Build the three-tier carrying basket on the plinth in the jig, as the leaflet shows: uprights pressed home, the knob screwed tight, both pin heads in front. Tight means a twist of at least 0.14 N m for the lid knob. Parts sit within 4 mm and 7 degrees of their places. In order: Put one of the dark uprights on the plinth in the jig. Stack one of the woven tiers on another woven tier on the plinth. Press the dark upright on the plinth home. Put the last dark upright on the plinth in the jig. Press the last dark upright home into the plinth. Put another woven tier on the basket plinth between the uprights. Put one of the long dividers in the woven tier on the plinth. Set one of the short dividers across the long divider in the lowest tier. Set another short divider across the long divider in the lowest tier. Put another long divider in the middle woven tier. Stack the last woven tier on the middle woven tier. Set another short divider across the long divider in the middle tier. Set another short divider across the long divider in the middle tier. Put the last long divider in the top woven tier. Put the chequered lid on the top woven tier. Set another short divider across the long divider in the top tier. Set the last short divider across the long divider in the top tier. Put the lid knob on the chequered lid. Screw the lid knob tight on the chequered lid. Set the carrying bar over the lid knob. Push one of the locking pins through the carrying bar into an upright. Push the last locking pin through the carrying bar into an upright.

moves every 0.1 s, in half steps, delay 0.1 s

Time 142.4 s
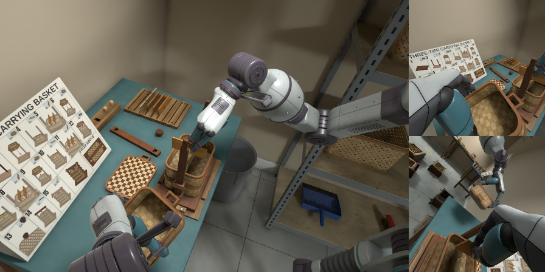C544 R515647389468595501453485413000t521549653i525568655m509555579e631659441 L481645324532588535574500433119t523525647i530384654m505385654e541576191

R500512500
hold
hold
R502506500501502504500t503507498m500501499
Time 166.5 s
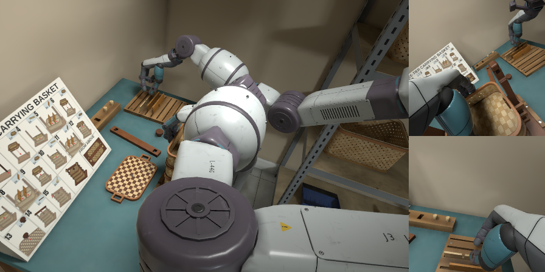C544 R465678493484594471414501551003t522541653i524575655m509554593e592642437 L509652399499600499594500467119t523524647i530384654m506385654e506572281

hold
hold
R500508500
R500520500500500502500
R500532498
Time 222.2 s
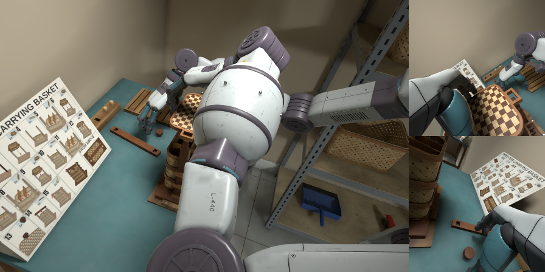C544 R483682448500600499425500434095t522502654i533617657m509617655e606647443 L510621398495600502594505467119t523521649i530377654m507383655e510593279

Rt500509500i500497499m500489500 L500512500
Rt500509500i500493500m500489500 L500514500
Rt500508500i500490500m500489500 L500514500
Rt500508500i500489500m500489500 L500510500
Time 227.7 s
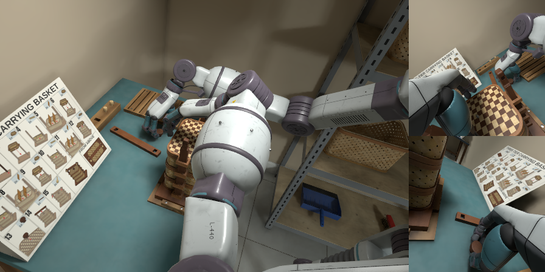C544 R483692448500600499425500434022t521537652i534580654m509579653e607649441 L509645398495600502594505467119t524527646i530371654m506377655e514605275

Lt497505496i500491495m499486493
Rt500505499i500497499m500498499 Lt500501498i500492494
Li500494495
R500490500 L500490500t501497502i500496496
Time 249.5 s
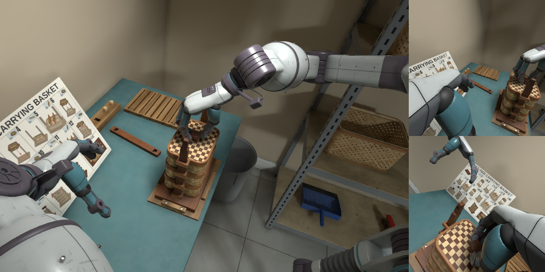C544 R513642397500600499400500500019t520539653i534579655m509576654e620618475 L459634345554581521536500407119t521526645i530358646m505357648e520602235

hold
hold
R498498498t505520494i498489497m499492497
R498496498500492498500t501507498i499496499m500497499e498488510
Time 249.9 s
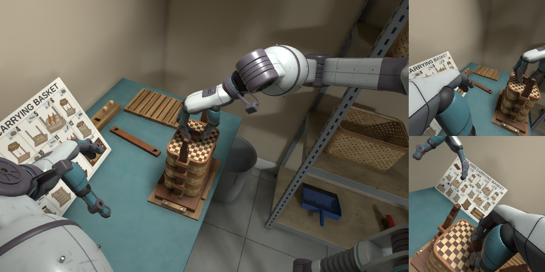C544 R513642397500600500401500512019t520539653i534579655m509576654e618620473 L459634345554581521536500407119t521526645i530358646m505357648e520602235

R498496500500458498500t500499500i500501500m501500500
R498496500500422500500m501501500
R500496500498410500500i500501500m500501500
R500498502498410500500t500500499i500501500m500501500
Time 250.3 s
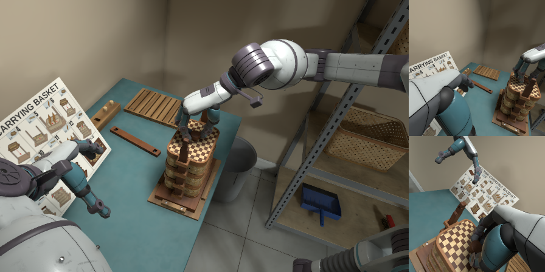C544 R513642397501600501402501482023t520536653i534581655m509577654e620615478 L458634345554581521536500407119t521526645i530358646m505357648e520602235

R498500502496412499500t500498500i500503500m500503500
R498500500496414499500t500497500
R498500500498414500500t500498500m500502499
R498500502498410498500i500499500
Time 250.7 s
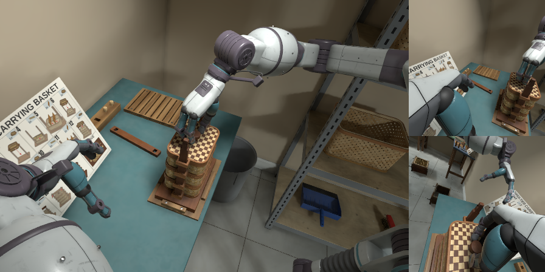C544 R513641397500600500432500427027t520534653i534583655m509580654e620609480 L459635345554581521536500407119t521526645i530358646m505357648e520602235

R496500501498406498500t501500500m500501500
R496502499500402498500
R496502497500400498500
R496500497503398496500
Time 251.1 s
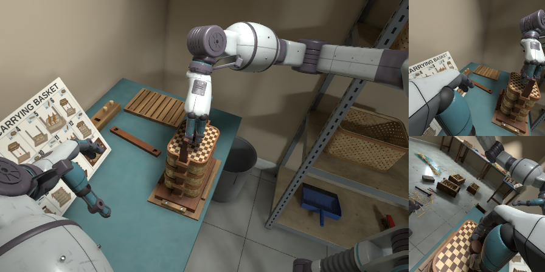C544 R512641397499600499494499400028t521534653i534583655m509581654e606609475 L459634345554581521536500407119t521526645i530358646m505357648e520602235

R498498498503410496500i499499500
R500500498502448498500
R500500502502482498500
R502500502
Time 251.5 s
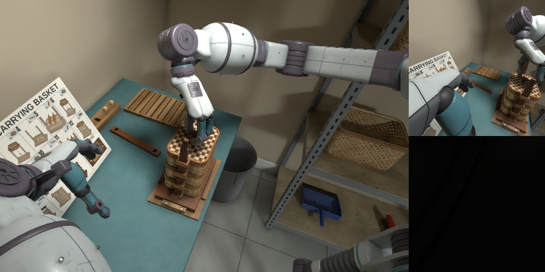C544 R512641396500600499551499414028t521534653i534582655m509581654e591608466 L458635344554581521536500407119t521526645i530358646m505357648e520602235

hold
hold
Ri500498499
R500502500500502500500t500504500i500494499m500496500
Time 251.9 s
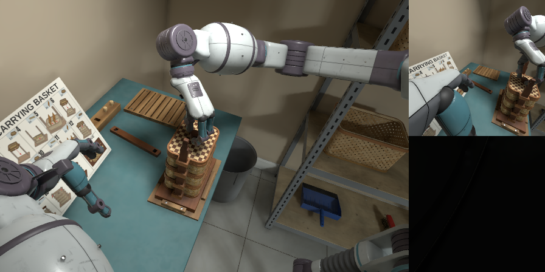C544 R512641397500600500552500414028t521534653i534582655m509581654e590607466 L459634345554581521536500407119t521526645i530358646m505357648e520602235

R500502502500504500500t500505500i500499500
R502502502500504500500m500496500
R500502502500504500500t501500500i500499500m500501500
R500502500500510500500t501504499i500496499m500499499
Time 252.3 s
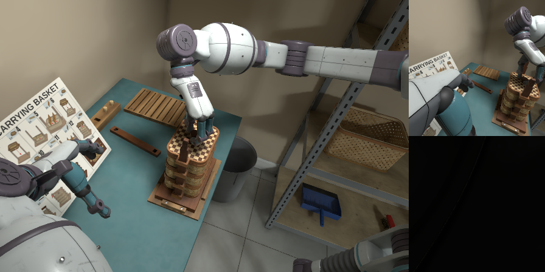C544 R512641397500600500550500413023t520536653i534581655m509578654e591608466 L459634344554581521536500407119t521526645i530358646m505357648e520602235

R500502500500540500500t502509498i499494499m499496499
R502500502500572500500t502511497i499493498m499494498e565504539
R504500503500592500500t502511497
R506500503500598502500t502511497i499493498
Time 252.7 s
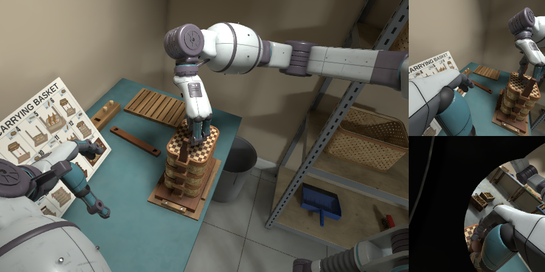C544 R512642397501600500532500405021t521537653i534580655m509577654e597609470 L458635344555581521536500407119t521526645i530358646m505357648e520602235

R506500501498598502500
R504500501498596502500
R502500498500590502500
R502498498499586504500
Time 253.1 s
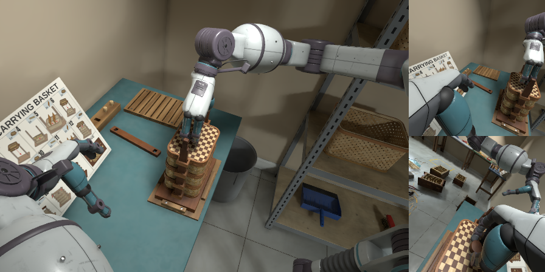C544 R512642397502600500455501411020t520538653i534579654m508576653e614609478 L459634345554581521536500407119t521526645i530358646m505357648e520602235

R502500498499586504500e538518504
R502500498500586502500
R502500498500586502500
R502500498502592502500
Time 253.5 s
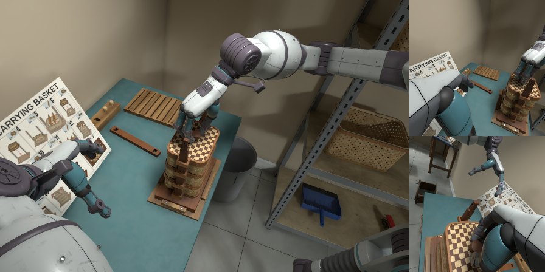C544 R513642397501600499411501455020t520538653i534579654m508577654e622612480 L459635345554581521536500407119t521526645i530358646m505357648e520602235

R501500496502598500500
R501500494502602500500
R501500496502596500500
R501498496504562501500
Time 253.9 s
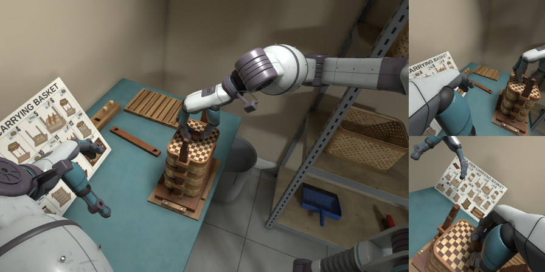C544 R513642397501600498403501522020t520538653i534579655m508577654e615621472 L459634345554581521536500407119t521526645i530358646m505357648e520602235

R499498496504524501500
R500500498
hold
Rt503508498i499494498m500497499
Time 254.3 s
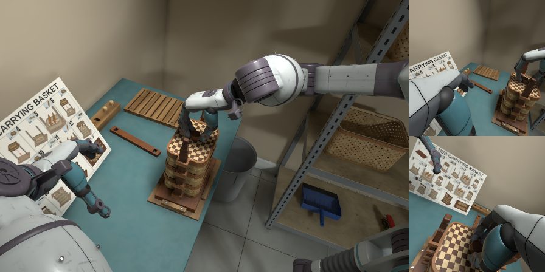C544 R513642396500600499412500548020t519538653i534579654m508577654e609626466 L458634345554581521536500407119t521526645i530358646m505357648e520602235

R498498498t501503500i500498500m500499500
R498498500500490500500t500499500i500501500m500501500
R500498500500456500500
R500500500500422498500t500500499i500501500m500501500
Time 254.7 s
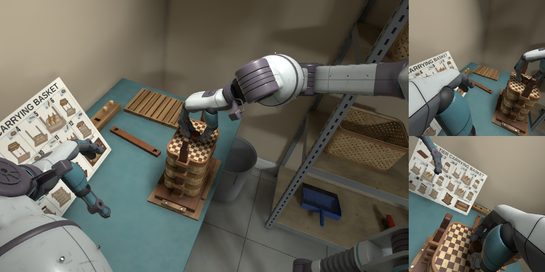C544 R513642396500600500411500546022t519536653i534580655m508577654e609626466 L458635345554581521536500407119t521526645i530358646m505357648e520602235

R502500502498404500500t500499500i500501500m500501500e563444561
R499498504498400500500t500499500i500501500
R499498504496404499500i500501500
R498498502496408499500
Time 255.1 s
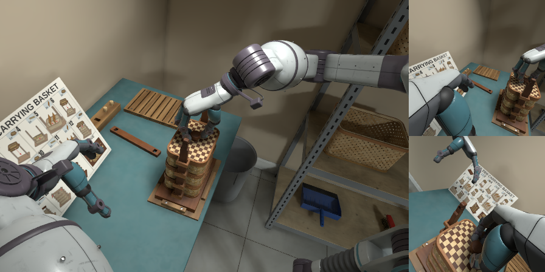C544 R513642397501600501401501484025t519535653i534582655m508579654e620615477 L459634345554581521536500407119t521526645i530358646m505357648e520602235

R498498502496412501500m500500499
R496498501496414499500
R498500502498414500500
R496500501498412500500
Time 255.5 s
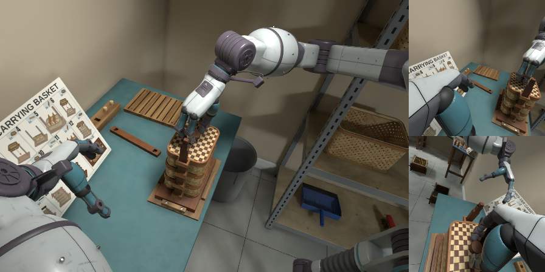C544 R513641397500600501431501427026t519535653i534582655m508579653e619609480 L459634345554581521536500407119t521526645i530358646m505357648e520602235

R496500501498408498500
R496500499499402496500m500500501
R496500497500398498500
R496500497500398498500
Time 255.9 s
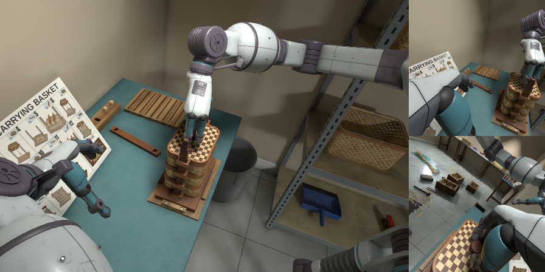C544 R512642397500600500492500400026t519535653i534582655m508579653e607609475 L459634345554581521536500407119t521526645i530358646m505357648e520602235

R498498498500408498500
R498498498503444496500
R500498500502478498500i500499500
hold
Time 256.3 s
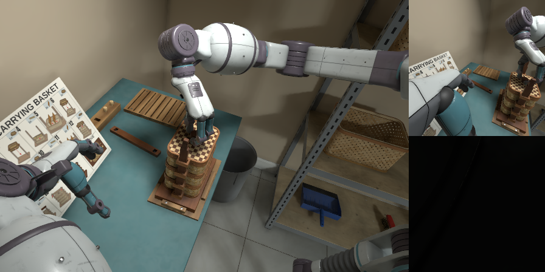C544 R512642397500600499550499413026t519535653i534582655m508579654e591608466 L458635344554581521536500407119t521526645i530358646m505357648e520602235

hold
R500500500i499499499
Rt502499500i499498499m501501500
R498500500500502498500t502503501i499499500
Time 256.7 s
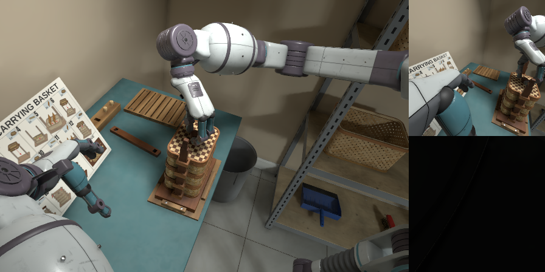C544 R512641397500600500552500415026t519535653i534582655m508580654e590608466 L459634345554581521536500407119t521526645i530358646m505357648e520602235

R500500500t502504500i500501500
R500502500500502500500t501504500
R500502500500504500500i500499500
R500502500500504500500t501505498i499496499m500497499
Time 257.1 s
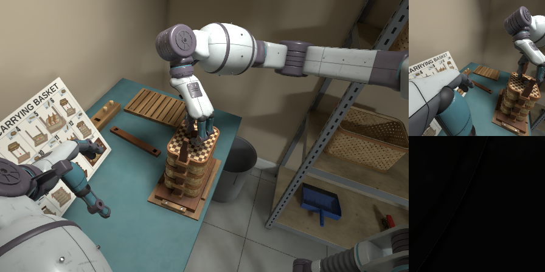C544 R512641397501600500551499414024t521537653i534582654m509580654e590608466 L458634345554581521536500407119t521526645i530358646m505357648e520602235

R500502500500504500500t501509498i499494499m500495499
R500502500500526500500t501511497i499494498m500495498
R502500500500560500500e555502533
R504500503500586502500i499494499
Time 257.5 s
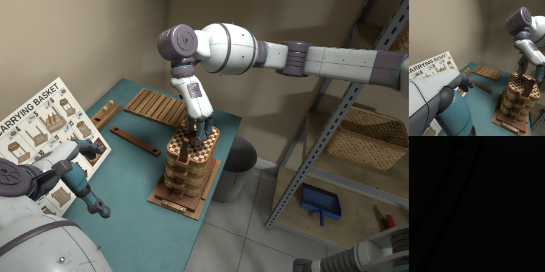C544 R512642397501600500547499412022t521538653i533581654m509579654e592608467 L459634344554581521536500407119t521526645i530358646m505357648e520602235

R504500503500598502500m499497499
R504500501500600502500
R504500501498596502500
R504500501497592504500
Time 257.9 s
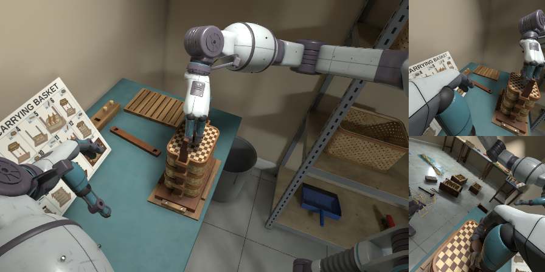C544 R512642397502600501477501403021t520539653i533581654m509579653e609609476 L459634345554581521536500407119t521526645i530358646m505357648e520602235

R502500498499588504500
R502500498500586502500e541514509
R502500498500584502500
R502500498500584502500
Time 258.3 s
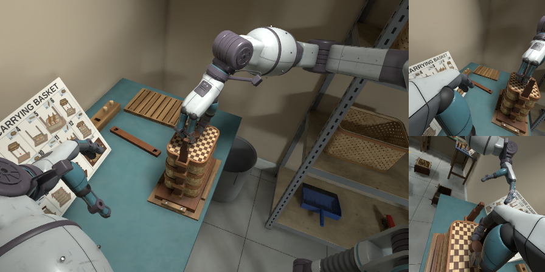C544 R513642397501600500423501436021t520538653i533581654m508578653e621610480 L459634345554581521536500407119t521526645i530358646m505357648e520602235

R500500498502590502500
R500500498502596502500
R501500496502600500500
R501500496502602500500
